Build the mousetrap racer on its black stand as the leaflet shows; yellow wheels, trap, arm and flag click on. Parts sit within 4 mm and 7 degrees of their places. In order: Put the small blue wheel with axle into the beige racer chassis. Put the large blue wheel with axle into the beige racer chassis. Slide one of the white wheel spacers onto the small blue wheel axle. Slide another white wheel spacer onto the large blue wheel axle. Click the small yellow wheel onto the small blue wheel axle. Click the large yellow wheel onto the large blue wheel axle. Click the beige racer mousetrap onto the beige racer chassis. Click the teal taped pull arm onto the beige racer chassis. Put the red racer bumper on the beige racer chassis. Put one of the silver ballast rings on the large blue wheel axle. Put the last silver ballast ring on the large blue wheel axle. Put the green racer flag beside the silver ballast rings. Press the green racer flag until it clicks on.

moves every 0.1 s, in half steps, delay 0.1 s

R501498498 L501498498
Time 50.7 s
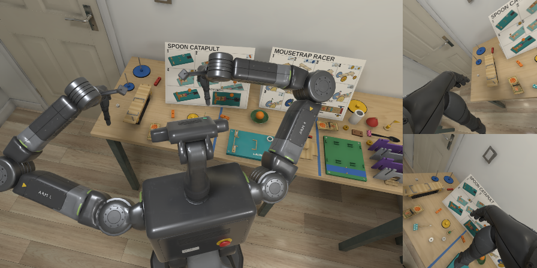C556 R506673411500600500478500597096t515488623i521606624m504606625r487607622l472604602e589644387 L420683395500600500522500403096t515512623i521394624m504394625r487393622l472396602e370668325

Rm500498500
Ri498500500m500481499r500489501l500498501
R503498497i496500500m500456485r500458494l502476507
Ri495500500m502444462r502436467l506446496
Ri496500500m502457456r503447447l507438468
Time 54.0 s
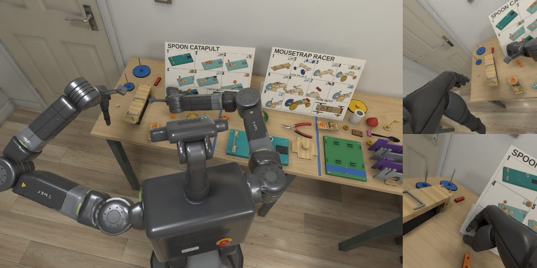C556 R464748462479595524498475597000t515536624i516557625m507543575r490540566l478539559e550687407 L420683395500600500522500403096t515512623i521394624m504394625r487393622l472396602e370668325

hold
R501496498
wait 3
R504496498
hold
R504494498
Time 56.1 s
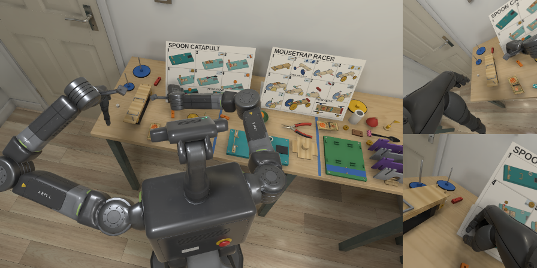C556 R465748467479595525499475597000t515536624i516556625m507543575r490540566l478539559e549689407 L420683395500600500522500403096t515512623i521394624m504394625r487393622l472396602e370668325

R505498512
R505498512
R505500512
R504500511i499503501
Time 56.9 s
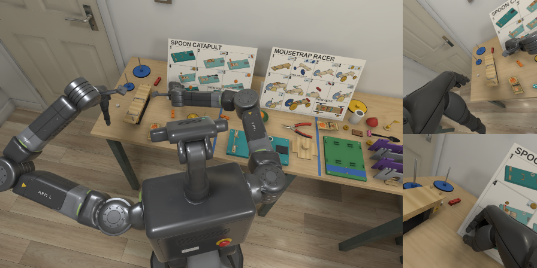C556 R466748472479595525499474597000t515536624i516556625m507543575r490540566l478539559e548688407 L420683395500600500522500403096t515512623i521394624m504394625r487393622l472396602e370668325

R505498509i499504501
R505498509
R504498511
R505498512
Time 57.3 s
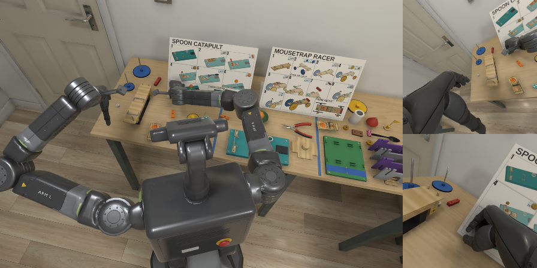C556 R467748474479595525499475597000t515536624i516558626m507543575r490540566l478539559e548689407 L420683395500600500522500403096t515512623i521394624m504394625r487393622l472396602e370668325

R504498511
R505498512
R504498511i499502500
R504498511
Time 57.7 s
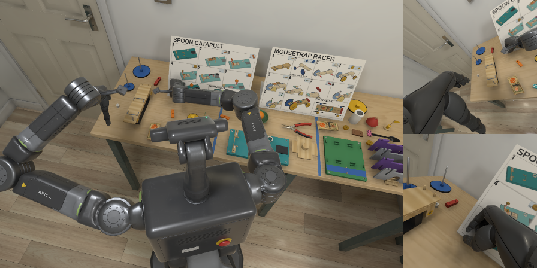C556 R467749477479595525499475597000t515536624i516558626m507543575r490540566l478539559e547689407 L420683395500600500522500403096t515512623i521394624m504394625r487393622l472396602e370668325

hold
R503498503
hold
hold
hold
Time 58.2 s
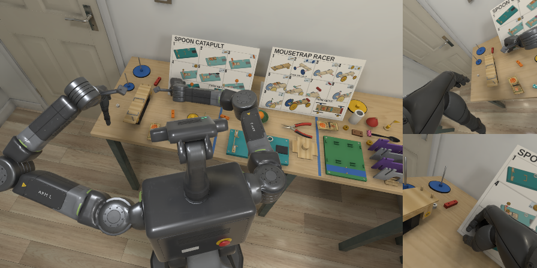C556 R467749478479595525499474597001t515536624i516559626m507543575r490540566l478539559e547690407 L420683395500600500522500403096t515512623i521394624m504394625r487393622l472396602e370668325

Ri500499500
Ri500498500 Li498500500m500512501r500507501l500501500
Li496500500m500543488r500533498l502518507
Li495500500m501559464r502562474l505549500
Lm502546454r502556453l507563475
Rt500501500 Li498500500m502522464r503533451l505546453
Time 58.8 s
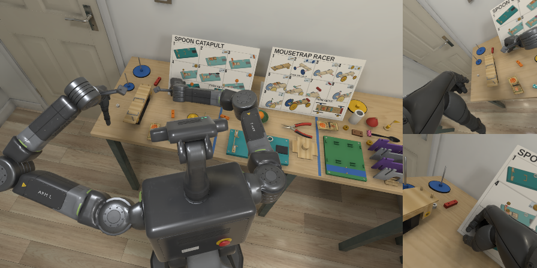C556 R468749478479595525499474597000t515536624i516558626m507543575r490540566l478539559e547690407 L420683395500600500522500403082t515512623i518394624m504435614r486428619l473415609e370668325

Lm501505484r502508471l503518460
Lm501502493l500501479
Lm500500495l501500496
R502492491t500496500i500504499 L500502506500500497500t500495501i499505501r500499496l501499496
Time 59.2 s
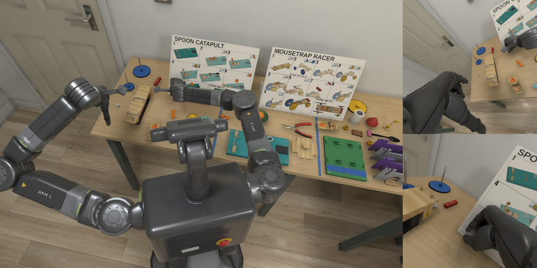C556 R468749478479595525499474597000t515537624i516558626m507543575r490540566l478539559e547690407 L420683395500600500522500403072t515512623i516395624m506456578r490460571l478462563e370668325

R500478479 L495514522503500490500t500490501i499511501
R507464467499498502500e527472502 L488530545505500481500t500488501i500511501
R528454461497496503500e550462503 L480546570507500470500t500487500i500512500
R555452460493494505500e578462500 L476556584508500462500t500488500i500513500r500500499
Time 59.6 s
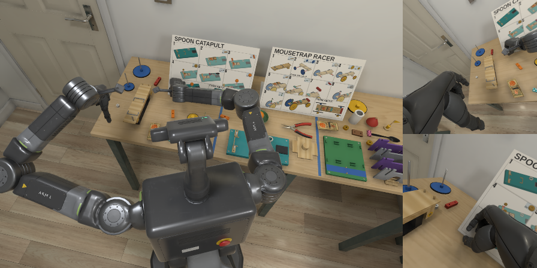C556 R467745475478594525499475597004t515533624i516561625m507543575r490540566l478539559e549687407 L419686399507600502522500403058t515503624i515405625m506456574r490460567l479461560e369671324

R579452462492494506500e603464493 L475562592509500461500t500487500i500513500
R592450462489492507500e612466485 L474562593509500461500t500486500i500513500
R597450462489492507500e614468476 L475562594511498459500t500487500i500512500
R599450460489490507500e611468468 L474564593511498459500t500490500i500511500
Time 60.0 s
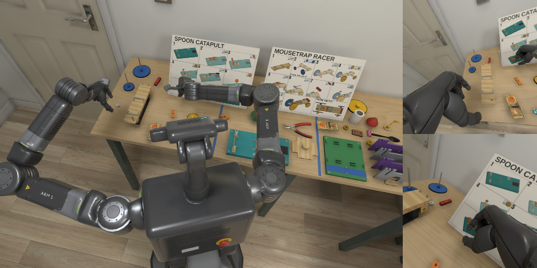C556 R481736467474595519496479598005t515533624i516561625m507543575r490540566l478539559e568680406 L414697417532594506522499402035t515488624i515420625m506456574r490460566l479461559e368679325

R599450460489490507500 L473568595511498459500t500492500i500505500
R597450462489490507500 L474564593511500459500t500499500i500504500
R597450462489492507500 L475564592511500459500t500498500
R597450462489490507500 L477556583510498464500t500497499i500505499
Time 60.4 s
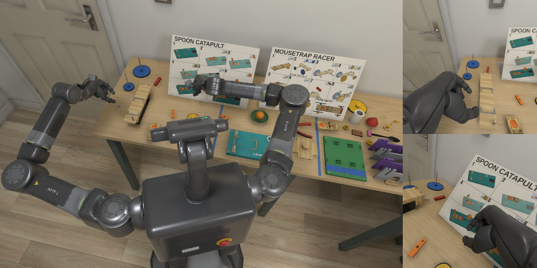C556 R499727460469594511491485598005t515533624i516561625m507543575r490540566l478539559e590674399 L409710436557582512522499403020t515478624i515429625m506456574r490460566l479461559e370689331

R597450462489490507500 L486544564508498472500t501481495i502519495m500500498r500500498l500500498
R597450462488490505500 L492526540506498484500t500499500i500501500m500500501r499500500l500501500
R599448460488490505500e578494429 L497512519504500493500t501487497i502512497m500500499r500500499l500500499
R595448462489490507500e568496432 Lt500509503i499489503m500500501r500500501l500500501
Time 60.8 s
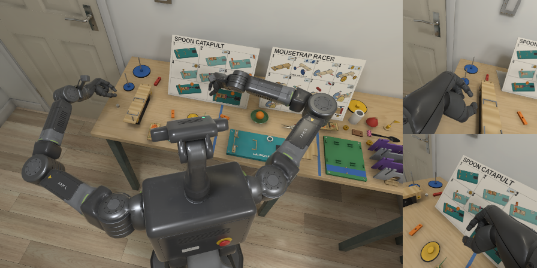C556 R518717452465593502485492599005t515533624i516561625m507543575r490540566l478539559e608673387 L406719450572568516523500403003t516467622i516441623m506456573r490460565l479461558e376698340

R591454464489490507500 Lt500506502l500500501
R580458468491492505500 Lt499509502m500500501
R563468475492494504500
R537480484496496502500
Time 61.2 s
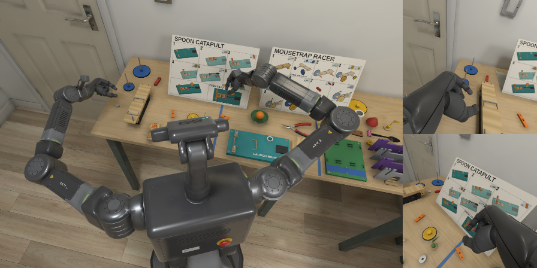C556 R536708445461592494479498598005t515533624i516561625m507543575r490540566l478539559e621674373 L406720450572567517522500403016t515474625i516432626m506456574r490460566l479461559e376698340

R516488493
hold
R500498497
hold
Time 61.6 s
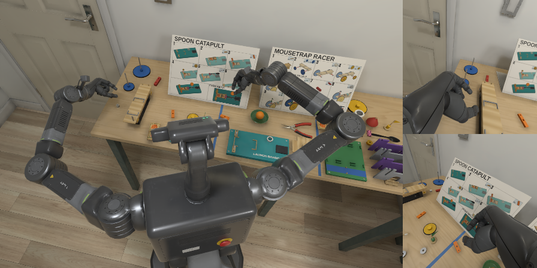C556 R541706443460591491477500597005t515533624i516561625m507543575r490540566l478539559e623674370 L406720450572567517523500403017t515475624i515431626m506456574r490460566l479461560e376698341

hold
hold
L500496497
L501494496
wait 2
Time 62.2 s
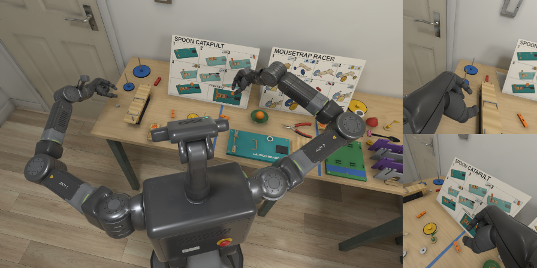C556 R541706443460591491477500597005t515533624i516561625m507543575r490540566l478539559e623674370 L406719450572567517523500403017t515475624i515431626m506456574r490460566l479461560e376698340

hold
B500502499
B502508494
B505518486
R494498498 L496498499 B508530478
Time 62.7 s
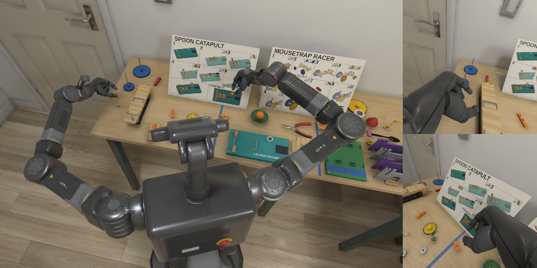C556 R541706443460591491478500598005t515533624i516561625m507543575r490540566l478539559e622674369 L406719450572567516522500402017t515475624i515431626m506456574r490460566l479461560e375698341

B511540471
B514550464
B517557457
B518562454
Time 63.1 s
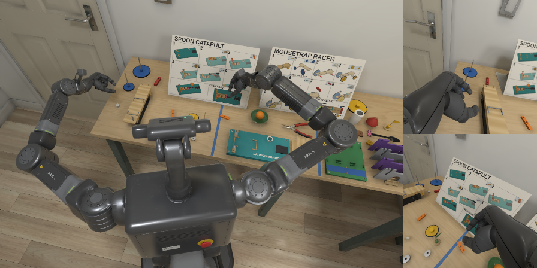C556 R536706440459591494486500599005t515533624i516561625m507543575r490540566l478539559e611674361 L402719459573567511514500401017t515475624i515431626m506456574r490460566l479461560e363698352

B520565451
B521568449
B521568448
B519565451
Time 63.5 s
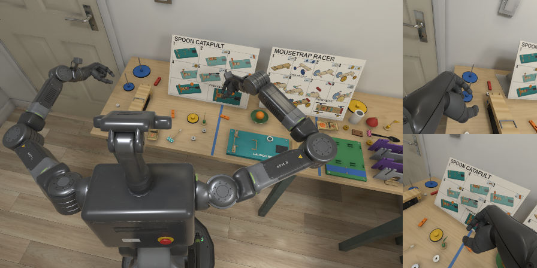C556 R527706437459591500499499600005t515533624i516561625m507543575r490540566l478539559e591674348 L398719473574567501501500400017t515475624i515431626m506456574r490460566l479461560e344698373

B518560455
B516555459
B514548464
L504496495500500500500 B511540470
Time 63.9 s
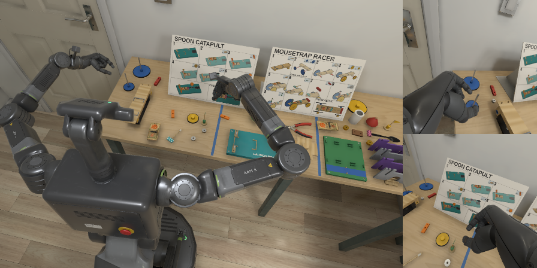C556 R518706435460591505513500599005t515533624i516561625m507543575r490540566l478539559e570674338 L394719488574567491487500401017t515475624i515431626m506456574r490460566l479461560e328698396

B508529478
B505518487
hold
hold
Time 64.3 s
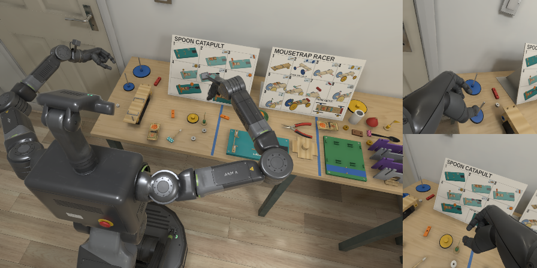C556 R513706435460591508519500598005t515533624i516561625m507543575r490540566l478539559e559675334 L393719496573567486481500402017t515475624i515431626m506456574r490460566l479461560e321698408

hold
hold
hold
hold
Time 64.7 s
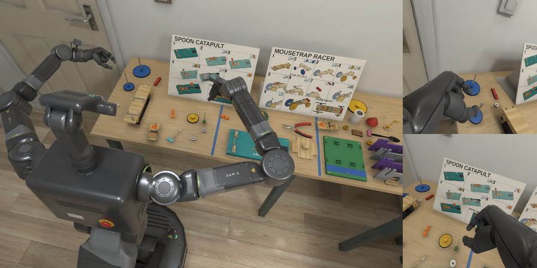C556 R514706434460591508519500598005t515533624i516561625m507543575r490540566l478539559e559674334 L394719496573567486481500402017t515475624i515431626m506456574r490460566l479461560e321698408

hold
hold
L503500497
L505516497
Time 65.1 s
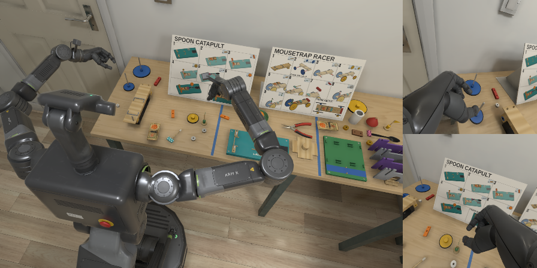C556 R514706434460591508519500598005t515533624i516561625m507543575r490540566l478539559e559674334 L394719496573567486481500402017t515475624i515431626m506456574r490460566l479461560e321698408

L514538496
L524566497
L534588494
L539600494
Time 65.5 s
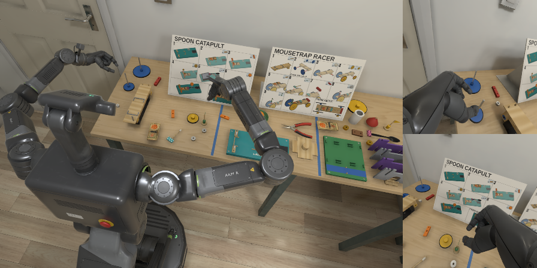C556 R514706434460591508519500598005t515533624i516561625m507543575r490540566l478539559e559674334 L396726496573567486481500402017t515475624i515431626m506456574r490460566l479461560e322701408

L540596492
L539580491e524534502
L532562490e520524504
L519544493
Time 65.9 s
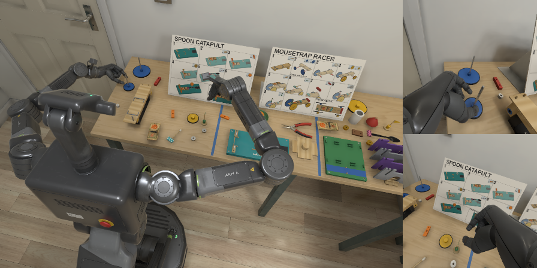C556 R514706434460591508519500598005t515533624i516561625m507543575r490540566l478539559e559674334 L404745495573567485480500402017t515475624i515431626m506456574r490460566l479461560e327710409

L508532496
L501516498
hold
hold
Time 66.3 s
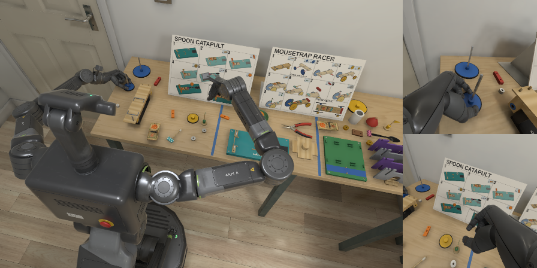C556 R514706434460591508519500598005t515533624i516561625m507543575r490540566l478539559e559674334 L407752494573567486481500402017t515475624i515431626m506456574r490460566l479461560e329713409

hold
L498498499t500496500i500504500
Lt500494500i500506500
Li500506500
Lt499495500i500507500
Lt499496500i500507500
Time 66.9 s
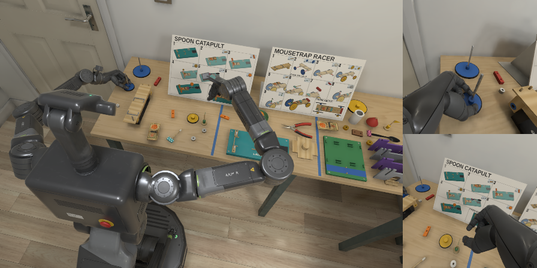C556 R514706434460591508519500598005t515533624i516561625m507543575r490540566l478539559e559674334 L407752494573567486481500402010t516471624i516436626m506456574r490460566l479461560e329713409

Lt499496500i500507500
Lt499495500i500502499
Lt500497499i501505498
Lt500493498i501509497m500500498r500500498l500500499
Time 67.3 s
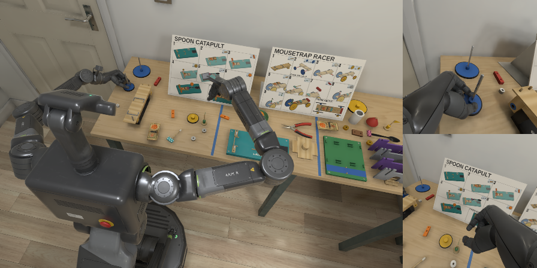C556 R514706434460591508519500598005t515533624i516561625m507543575r490540566l478539559e559674334 L407752494573567486481500402005t515468625i515441626m506456574r490460566l479461560e329713409

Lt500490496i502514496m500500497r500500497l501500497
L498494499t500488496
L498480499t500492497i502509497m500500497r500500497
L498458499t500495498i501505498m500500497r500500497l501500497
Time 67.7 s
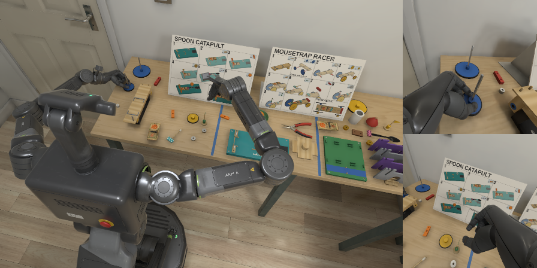C556 R514706434460591508519500598005t515533624i516561625m507543575r490540566l478539559e559674334 L407752494573567486481500402004t516468624i516442626m506456572r490460564l479461557e329713409

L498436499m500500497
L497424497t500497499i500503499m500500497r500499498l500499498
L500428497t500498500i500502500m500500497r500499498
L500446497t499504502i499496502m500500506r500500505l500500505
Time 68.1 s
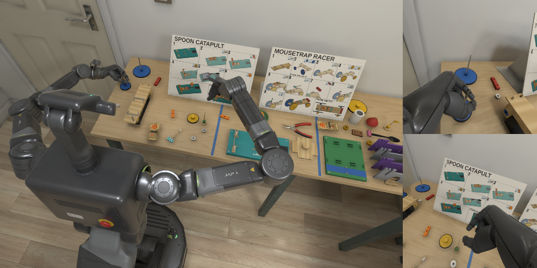C556 R514706434460591508519500598005t515533624i516561625m507543575r490540566l478539559e559674334 L407742494573567486481500402000t516463622i517447624m506456568r490460561l479461555e327709409

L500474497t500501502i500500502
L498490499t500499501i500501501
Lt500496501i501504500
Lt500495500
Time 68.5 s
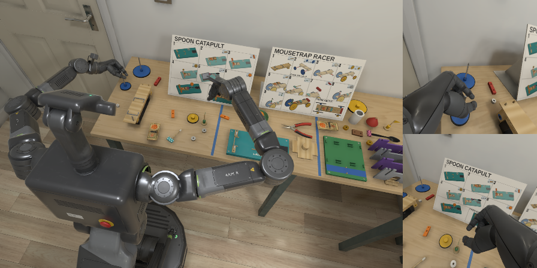C556 R514706434460591508519500598005t515533624i516561625m507543575r490540566l478539559e559674334 L407735494573567486481500402000t515464624i516446626m506456574r490460565l479461559e326706410

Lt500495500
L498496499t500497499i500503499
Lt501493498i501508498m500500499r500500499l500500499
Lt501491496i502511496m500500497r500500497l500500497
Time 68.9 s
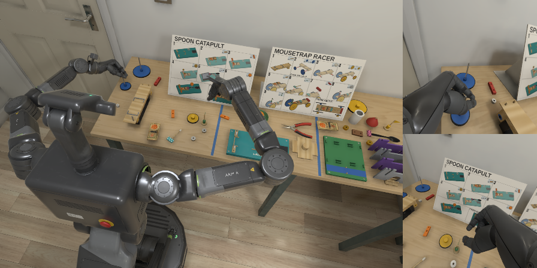C556 R514706434460591508519500598005t515533624i516561625m507543575r490540566l478539559e559674334 L407735494573567486481500402000t515461625i517448626m506456574r490460566l479461559e326706410

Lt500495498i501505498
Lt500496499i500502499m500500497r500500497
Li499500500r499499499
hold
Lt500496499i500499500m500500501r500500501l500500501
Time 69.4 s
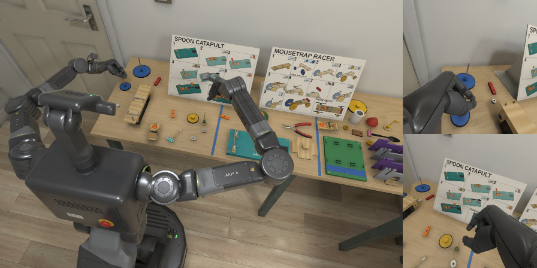C556 R514706434460591508519500598005t515533624i516561625m507543575r490540566l478539559e559674334 L407735494573567486481500402000t515462625i517451625m506456571r490460562l479461557e326706410

Lt500497499i500499500
Lt500504500i499493501m500500502r500500502l500500502
Lt500511499i498484501m500500502r500500502
Lt500514499i498480500m500500503r500500502l500500502
Li499484499r500500502
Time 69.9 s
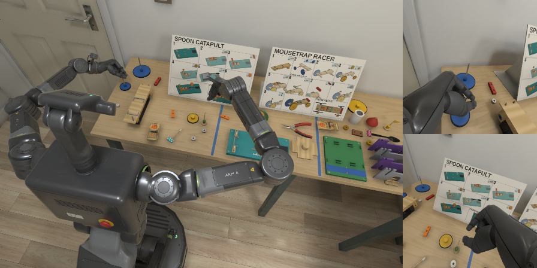C556 R514706434460591508519500598005t515533624i516561625m507543575r490540566l478539559e559674334 L407735494573567486481500402000t515465625i516446626m506456572r490460564l478461558e326706410

Lt500507500
hold
hold
hold
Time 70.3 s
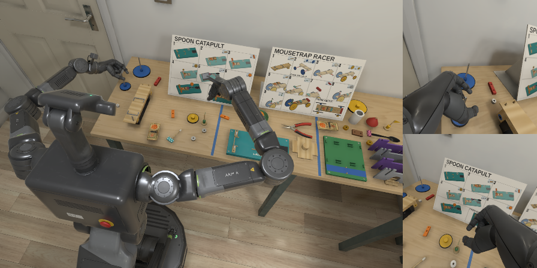C556 R514706434460591508519500598005t515533624i516561625m507543575r490540566l478539559e559674334 L407735494573567486481500402019t515477624i515430625m506456575r490460566l478461560e326706410

Lt500499500
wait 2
L486488501
L471478504
L450466507
L441462511
